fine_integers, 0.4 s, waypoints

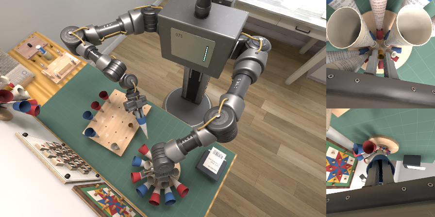R 518 -80 185, 52 55 -66, -85 35 -38, 9. L 673 122 83, 5 -8 -100, -86 -50 0, 15. Base. Camera 665 190 925, -32 -25 -91, -49 87 -7
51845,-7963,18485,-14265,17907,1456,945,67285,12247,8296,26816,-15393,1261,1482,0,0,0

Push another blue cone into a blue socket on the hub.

53867,-3390,14485,-9086,19476,4360,1100,67268,12163,8312,26812,-15388,1273,1016,1,0,10
